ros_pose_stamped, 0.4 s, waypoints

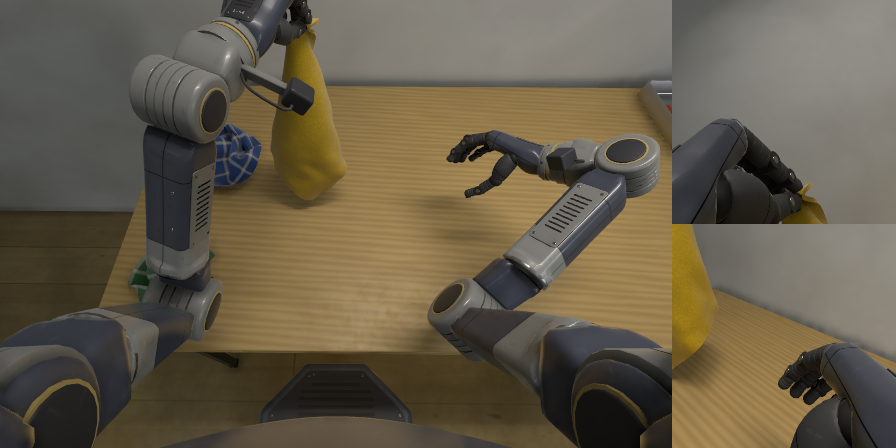R 495 -242 980, 0 55 -83, 94 29 19, 61, tips 15 8 125, 21 85 126, 4 84 125, -12 84 122, -27 79 109. L 572 49 1222, 73 -28 -62, -58 23 -78, 0, tips 15 -39 125, 23 -50 126, 5 -50 127, -13 -47 122, -28 -49 109. Base. Head 0 60. Camera 100 0 1479, 50 0 -87, 0 -100 0
right_pose: {position: {x: 0.4948, y: -0.2423, z: 0.9799}, orientation: {x: -0.549, y: -0.784, z: -0.237, w: 0.167}}
right_gripper: {position: 0.0609}
right_thumb: {thumb_x: 0.0148, thumb_y: 0.0083, thumb_z: 0.1246}
right_index: {index_x: 0.0206, index_y: 0.0845, index_z: 0.1256}
right_middle: {middle_x: 0.0040, middle_y: 0.0838, middle_z: 0.1253}
right_ring: {ring_x: -0.0123, ring_y: 0.0839, ring_z: 0.1217}
right_little: {little_x: -0.0273, little_y: 0.0791, little_z: 0.1094}
left_pose: {position: {x: 0.5716, y: 0.0495, z: 1.2224}, orientation: {x: -0.509, y: 0.744, z: -0.356, w: 0.248}}
left_gripper: {position: 0.0000}
left_thumb: {thumb_x: 0.0148, thumb_y: -0.0391, thumb_z: 0.1249}
left_index: {index_x: 0.0225, index_y: -0.0505, index_z: 0.1258}
left_middle: {middle_x: 0.0048, middle_y: -0.0495, middle_z: 0.1265}
left_ring: {ring_x: -0.0127, ring_y: -0.0472, ring_z: 0.1216}
left_little: {little_x: -0.0276, little_y: -0.0492, little_z: 0.1093}
base: {forward: 0.0000, left: 0.0000, turn_left: 0.000}
head: {pan: 0.000, tilt: 1.050}

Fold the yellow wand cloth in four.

right_pose: {position: {x: 0.4998, y: -0.2383, z: 0.9765}, orientation: {x: -0.586, y: -0.723, z: -0.300, w: 0.209}}
right_gripper: {position: 0.0421}
right_thumb: {thumb_x: 0.0147, thumb_y: 0.0185, thumb_z: 0.1245}
right_index: {index_x: 0.0206, index_y: 0.0742, index_z: 0.1254}
right_middle: {middle_x: 0.0040, middle_y: 0.0740, middle_z: 0.1253}
right_ring: {ring_x: -0.0123, ring_y: 0.0757, ring_z: 0.1216}
right_little: {little_x: -0.0272, little_y: 0.0771, little_z: 0.1094}
left_pose: {position: {x: 0.5680, y: 0.0433, z: 1.2246}, orientation: {x: -0.412, y: 0.805, z: -0.377, w: 0.199}}
left_thumb: {thumb_x: 0.0207, thumb_y: -0.0794, thumb_z: 0.1024}
left_index: {index_x: 0.0177, index_y: -0.0261, index_z: 0.1136}
left_middle: {middle_x: 0.0048, middle_y: -0.0366, middle_z: 0.1194}
left_ring: {ring_x: -0.0127, ring_y: -0.0478, ring_z: 0.1212}
left_little: {little_x: -0.0278, little_y: -0.0494, little_z: 0.1093}
base: {forward: 0.0000, left: -0.0001, turn_left: 0.000}
head: {pan: -0.001, tilt: 1.051}
